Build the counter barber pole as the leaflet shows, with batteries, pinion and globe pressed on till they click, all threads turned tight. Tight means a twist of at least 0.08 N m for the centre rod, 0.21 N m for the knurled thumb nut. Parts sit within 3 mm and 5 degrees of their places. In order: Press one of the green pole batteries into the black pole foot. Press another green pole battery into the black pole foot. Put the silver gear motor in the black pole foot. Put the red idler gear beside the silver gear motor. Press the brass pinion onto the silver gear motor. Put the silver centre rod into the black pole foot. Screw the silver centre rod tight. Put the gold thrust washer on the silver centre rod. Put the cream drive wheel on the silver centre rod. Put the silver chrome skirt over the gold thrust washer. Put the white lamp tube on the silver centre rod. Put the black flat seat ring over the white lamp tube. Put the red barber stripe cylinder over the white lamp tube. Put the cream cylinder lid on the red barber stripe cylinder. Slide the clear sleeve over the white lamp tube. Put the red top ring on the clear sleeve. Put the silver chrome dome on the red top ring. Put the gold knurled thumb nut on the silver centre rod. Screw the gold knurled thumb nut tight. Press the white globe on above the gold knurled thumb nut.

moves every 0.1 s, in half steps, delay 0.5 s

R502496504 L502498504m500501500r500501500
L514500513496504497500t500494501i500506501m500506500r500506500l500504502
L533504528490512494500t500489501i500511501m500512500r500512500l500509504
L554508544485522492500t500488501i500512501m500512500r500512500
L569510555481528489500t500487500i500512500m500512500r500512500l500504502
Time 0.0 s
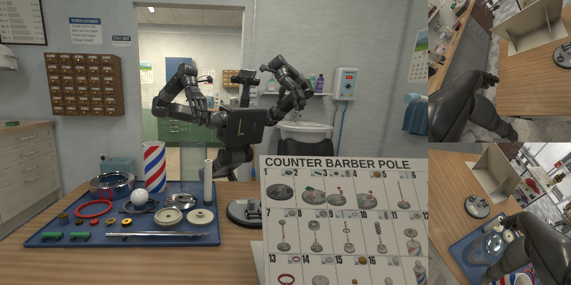C512 R484520470500600500543500410096t515488623i521606624m504606625r487607622l472604602e427512540 L582507488500600500456500590096t515512623i521394624m504394625r487393622l472396602e629484559

L578512559479530490500t500488500i500511500m500512500r500512500l501505503
R501498502 L577514562479532490500t500488500i500511500m500512500r500512500l501510503e608534579
L578516564478532491500t500487500i500511500m500512500r500512500l500515503
L578516564476530492500t500489500i500512500m500512500r500512500l500515501
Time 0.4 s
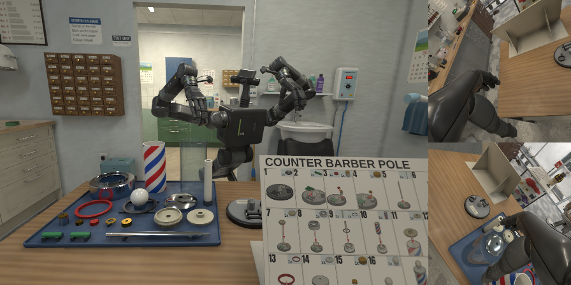C512 R484520470500600500543500410096t515488623i521606624m504606625r487607622l472604602e428512540 L587508491503600495463506593082t515502624i521405626m504404625r488404622l472403606e638486563

L580516564477530494500t500490500i500512500m500512500r500512500l500512500
L582516563475530495500t500491500i500513500m500512500r500512500l500511500
L582516563476532497500t500491500i500511500m500511500r500511500l500511500
L584516563476532497500t500490500i500506500m500505500r500505500l500505500
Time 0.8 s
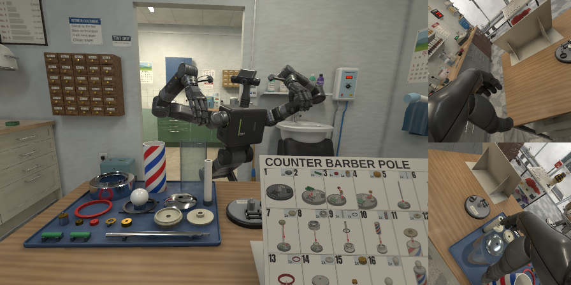C512 R484520470500600500543500410096t515488623i521606624m504606625r487607622l472604602e427512540 L603511503507597477486523596049t515485624i521421626m504421625r488421622l472417609e658492577

L584516563475532499500t500497500i500504500m500504500r500504500l500505500e546586645
L581516562476530501500t500496500l500503500e527578653
L584518563474530502500t500497499i500503499m500502499
L584518563475532504500t501491497i500505498m500503499
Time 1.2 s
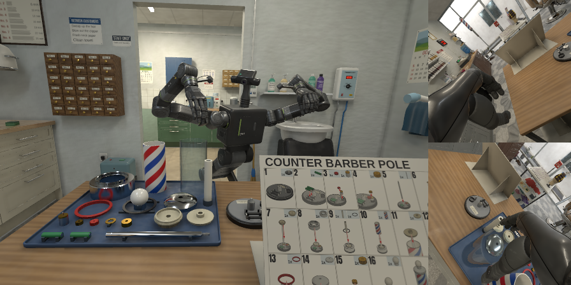C512 R484520470500600500543500410096t515488623i521606624m504606625r487607622l472604602e427512540 L617514512504593462503537593026t515475625i521434626m504434626r488434622l472430609e676507597

L585518560476530506500t500499500i500499500m499500500
L581516557479528507500m500499501
L576516551479526507500i500497501
L564512541482524505500
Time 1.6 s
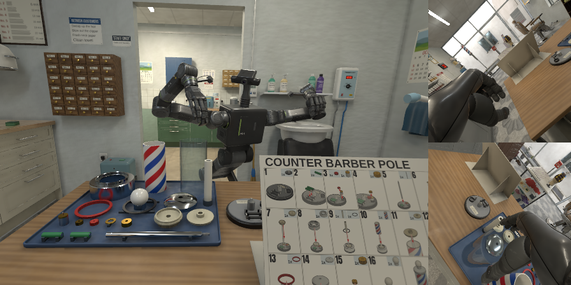C512 R484520470500600500543500410096t515488623i521606624m504606625r487607622l472604602e427512540 L632517523495585448521552583016t515470624i521438626m504438625r488438622l472435609e682522625

L547508530487518505500
L524504517493510504500
hold
hold
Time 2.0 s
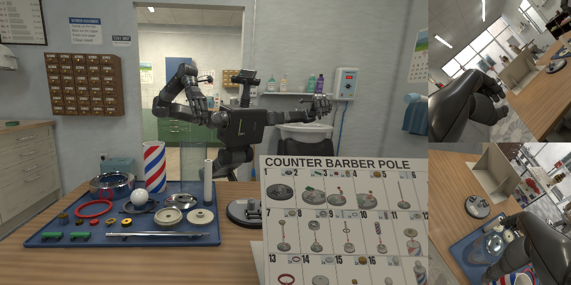C512 R484520470500600500543500410096t515488623i521606624m504606625r487607622l472604602e427512540 L647520534481576438533565569015t515468624i521438625m504438626r488438622l472435609e678530649

hold
R498494501 L500494500
R499478503e497480508 L499478503499500498500e499480503
R498460505497500499500e496454513 L497458504e496458506
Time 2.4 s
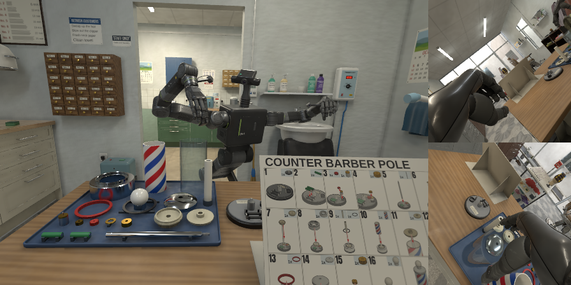C512 R484520470500600500543500410096t515488623i521606624m504606625r487607622l472604602e427512540 L653521537474571435537570562016t515469624i521438625m504438626r488438622l472435609e675531654

R498442505e495428521 L498442505e496442506
R499440503e498420519 L499440503e498442501
R502440499e501418515 L500442500e501446497
R503450496e502426513 L502452495e501450497
R504466494503500501500e499442507 L504466494e498454501
